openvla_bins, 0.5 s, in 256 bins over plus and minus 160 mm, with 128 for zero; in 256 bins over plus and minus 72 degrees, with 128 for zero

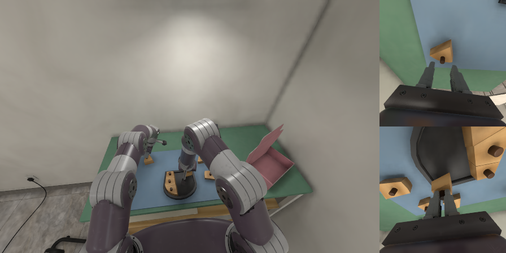R -10 259 847, 2 45 89, -100 -2 3, 14. L -283 177 921, -34 66 67, -5 69 -72, 40. Base. Camera 869, 0 -72 -69

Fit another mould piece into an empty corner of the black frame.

127 135 134 128 127 127 0 128 128 128 128 128 128 107 128 128 128
